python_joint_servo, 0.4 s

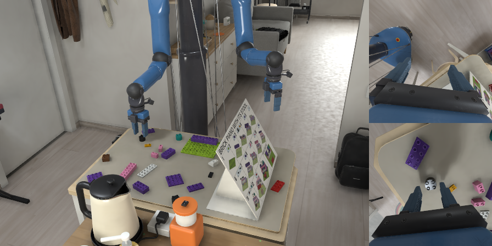R joints 36 -4 93 0 -89 10, 349 -411 54, 0 0 -100, 72 70 0, 46. L joints 0 8 98 0 -106 -93, 482 216 156, 0 0 -100, 100 -5 0, 94. Torso joints 818. Base. Camera 1867 -563 938, -85 21 -49, 27 96 -6
right.servo_j([0.629, -0.062, 1.623, 0.000, -1.560, 0.172])
right.gripper.move(0.046)
left.servo_j([-0.001, 0.136, 1.712, -0.003, -1.846, -1.617])
left.gripper.move(0.094)
torso.move(0.818)
base.move(0.000, 0.000, 0.000)

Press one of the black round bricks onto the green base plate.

right.servo_j([0.627, -0.061, 1.605, 0.001, -1.543, 0.165])
